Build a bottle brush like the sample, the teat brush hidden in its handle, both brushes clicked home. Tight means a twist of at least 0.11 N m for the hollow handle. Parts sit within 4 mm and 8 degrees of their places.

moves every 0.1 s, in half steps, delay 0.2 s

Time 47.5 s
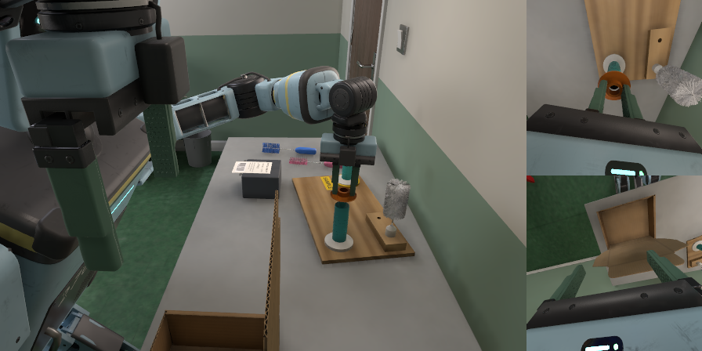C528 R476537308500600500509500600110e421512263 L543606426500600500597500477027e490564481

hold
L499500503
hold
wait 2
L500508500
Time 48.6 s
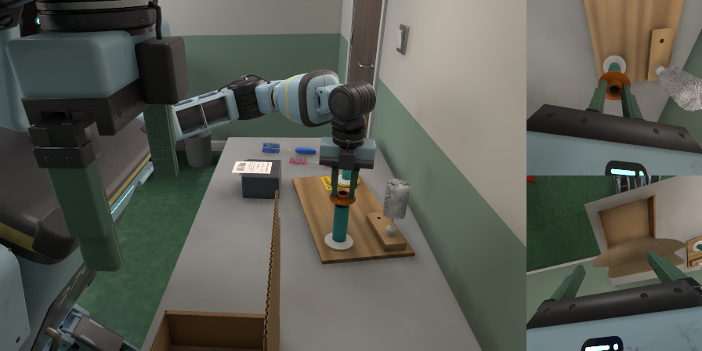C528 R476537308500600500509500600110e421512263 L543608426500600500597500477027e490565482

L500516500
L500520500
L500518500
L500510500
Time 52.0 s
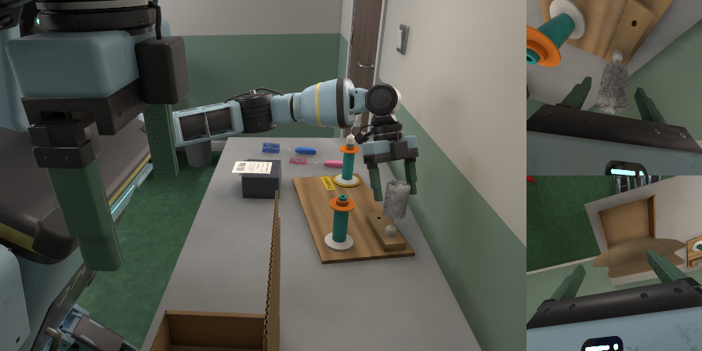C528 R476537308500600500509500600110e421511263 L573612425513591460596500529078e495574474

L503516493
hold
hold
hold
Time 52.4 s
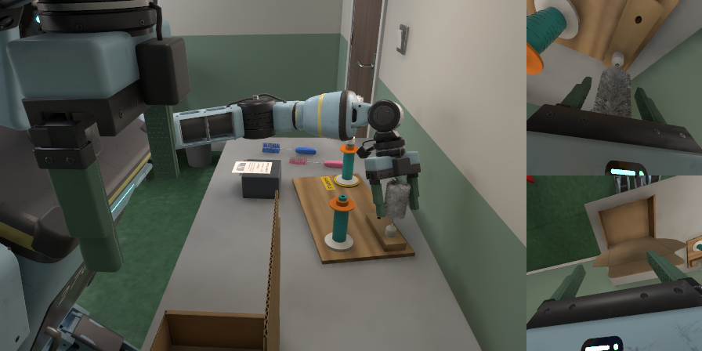C528 R476537308500600500509500600110e421511263 L574617422512591460596500529078e495576473

L500500500500500500460
L500500500500500500460
L500500500500500500460
L500500500500500500460
L500500500500500500460
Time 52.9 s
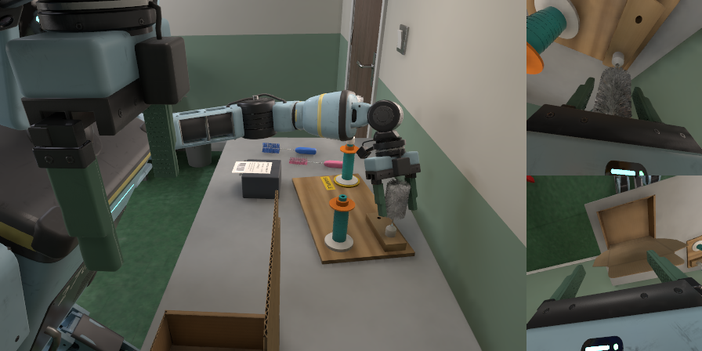C528 R476537308500600500509500600110e421511263 L574617422512591460596500529061e495576473

L500500500500500500490
L500500500500500500490
L500500500500500500490
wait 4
L500474500
L496446501
L478428500500508500500
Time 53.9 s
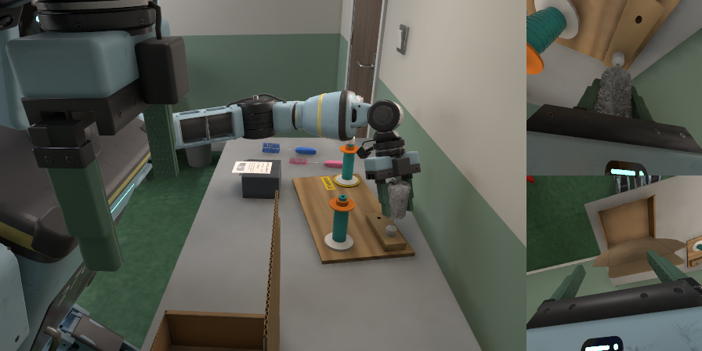C528 R476537308500600500509500600110e421511263 L574617422512591460596500529048e495575473

L460422501500516500500
L450418501500522500500
L444420500498526501500e487464521
L434428499498522501500e480466531
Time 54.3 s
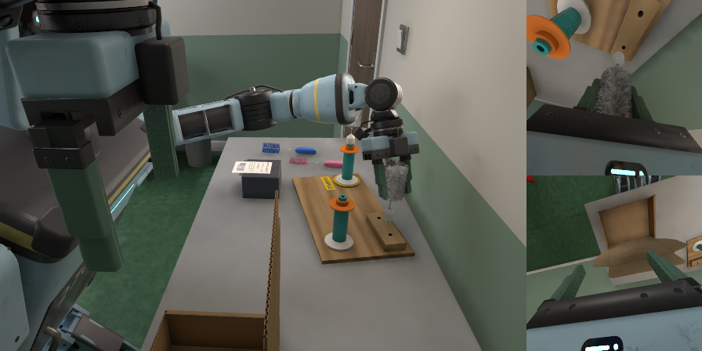C528 R476537308500600500509500600110e421511263 L569603422511591459597499523048e494570475

L424436499500516500500
L420444499501512502500
L424456499499508503500
L446486498498506501500
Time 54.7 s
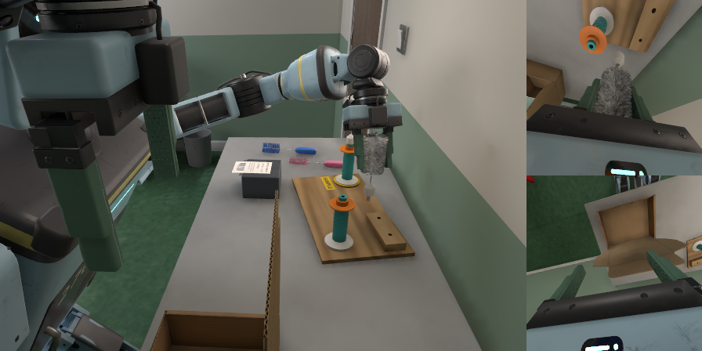C528 R476537308500600500509500600110e421511263 L553585423504591458600499507048e488563485

L470514499
L487518499
hold
hold
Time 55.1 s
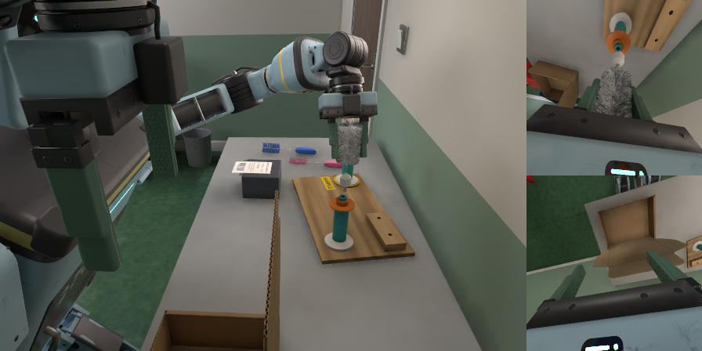C528 R476537308500600500509500600110e421511263 L543584423502590457600499503048e485564490

hold
L503504501
L504506499
L502506499
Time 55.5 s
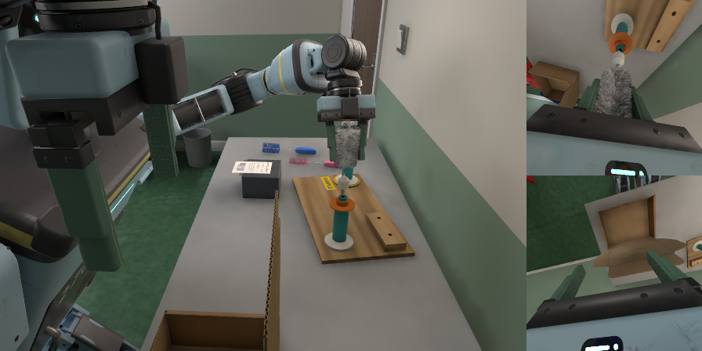C528 R476537308500600500509500600110e421511263 L543584423502590457600499503048e485564490

L500504500
hold
hold
L500506500
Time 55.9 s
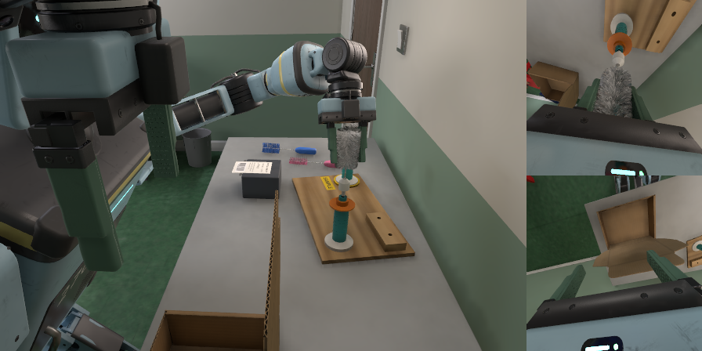C528 R476537308500600500509500600110e421511263 L543585422502590457600499503048e485565490

L500510500
L500510500
L500508500
L500506500
hold
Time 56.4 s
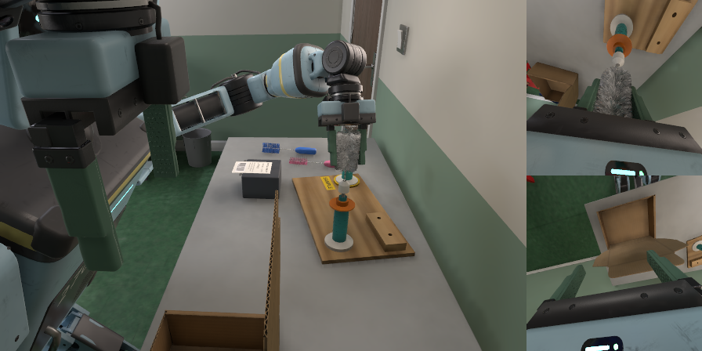C528 R476537308500600500509500600110e421511263 L543587423502590457600500503048e484566490

hold
L500510500
L500518500
L502522499e498504504
L502522499e498502504
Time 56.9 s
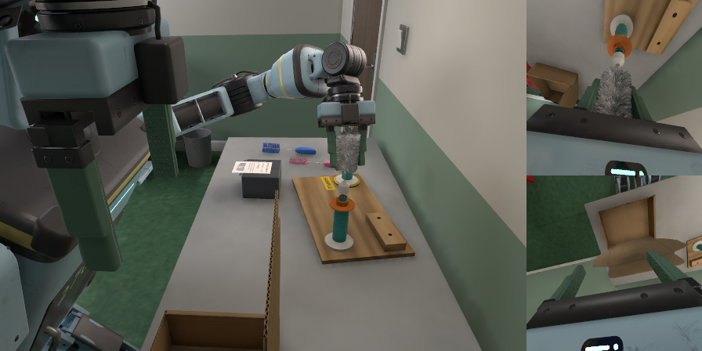C528 R476537308500600500509500600110e421511263 L543587423502590457600499503048e484566491

L502524499
L502530499
hold
hold
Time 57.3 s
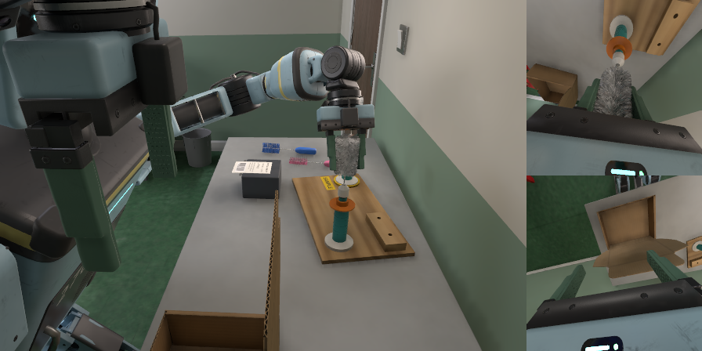C528 R475537308500600500509500600110e421511263 L543589422502590457600499503048e484567491

L503514501
L503508501
L502500499
L500494500
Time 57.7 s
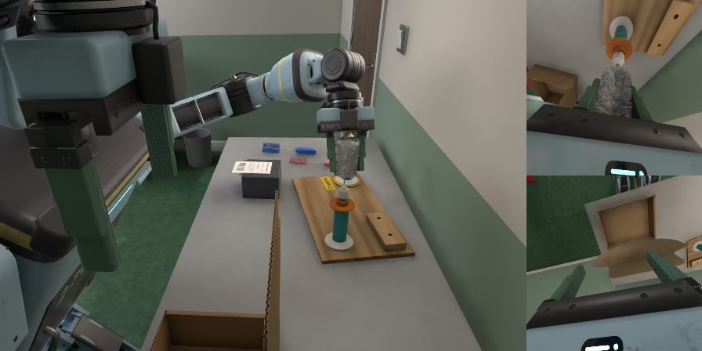C528 R475537308500600500509500600110e421511263 L543590423502590457600499503048e484567491

L500494500
L500494500
hold
hold
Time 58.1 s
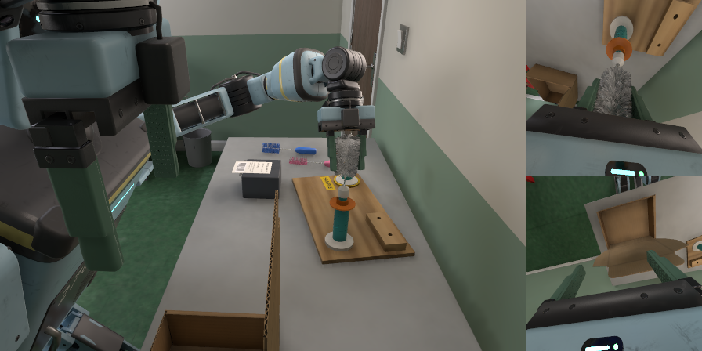C528 R476537308500600500509500600110e421511263 L543589423502590457600499503048e484566491

L500504500
L500506500500500500526
L500504500
hold
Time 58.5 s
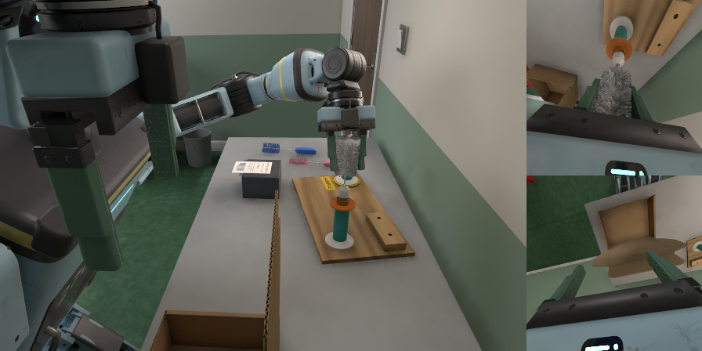C528 R476537308500600500509500600110e421511263 L543590422502590457600499503053e484567491

hold
L499498503
L500480510
L499458520
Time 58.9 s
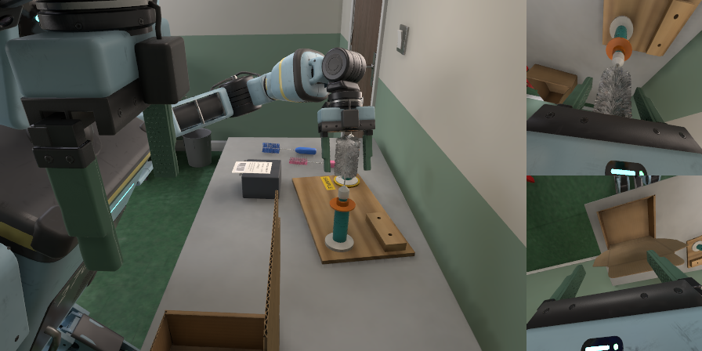C528 R476537308500600500509500600110e421511263 L543590422502590457600499503074e484567491

L497446524
L496442527
L499438527e497466495
L499436527
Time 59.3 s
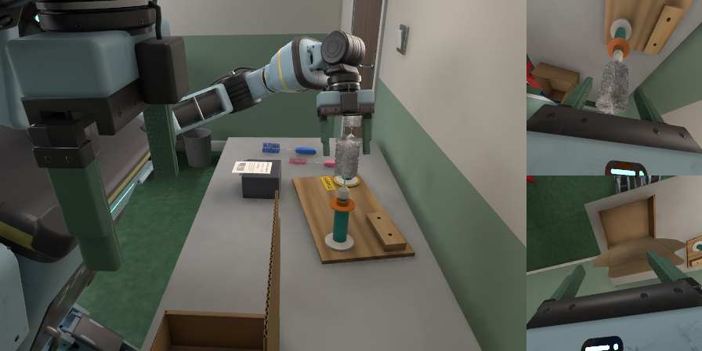C528 R476537308500600500509500600110e421511263 L543579428502590457600499503074e483562491

L498432526
L498432526
L499442523
L499456516
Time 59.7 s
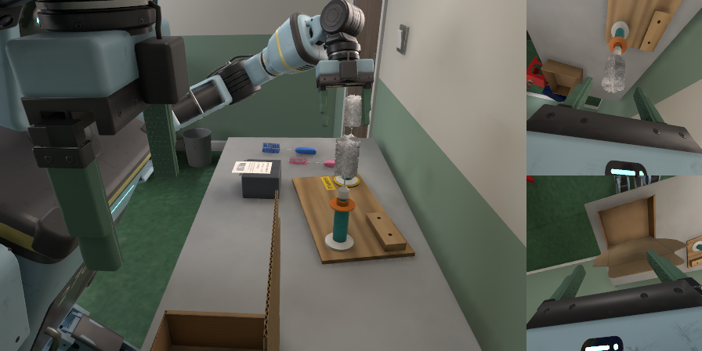C528 R476537308500600500509500600110e421512263 L543566433502590457600499503074e483557489

L500476507
hold
L500500500
hold
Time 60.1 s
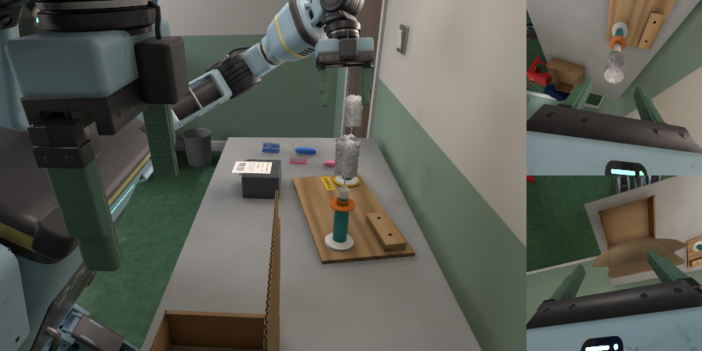C528 R476537308500600500509500600110e421511263 L542558436502590457600500503074e483552487

hold
hold
hold
hold
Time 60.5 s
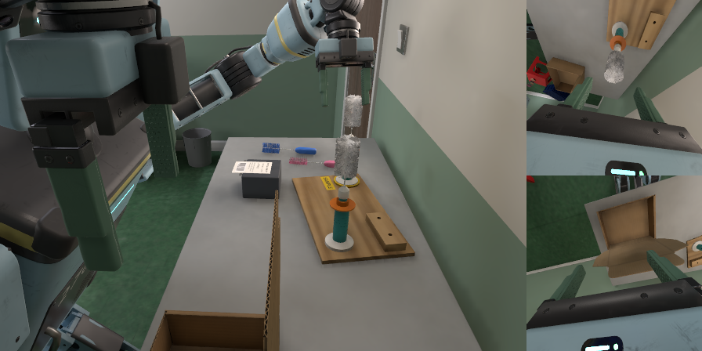C528 R476537308500600500509500600110e421512263 L542558436502590457600500503074e483552487

hold
hold
hold
hold
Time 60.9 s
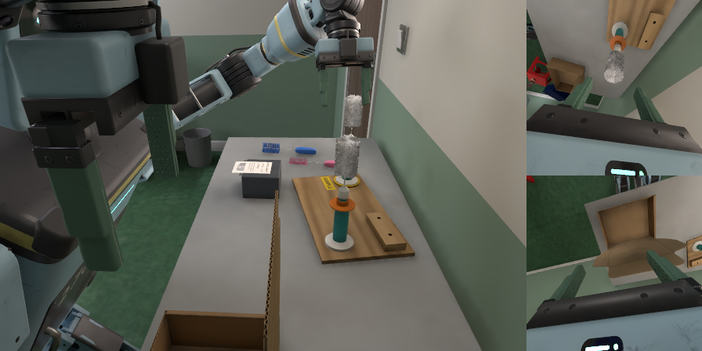C528 R476537308500600500509500600110e421512263 L542558436502590457600500503074e483552487

done
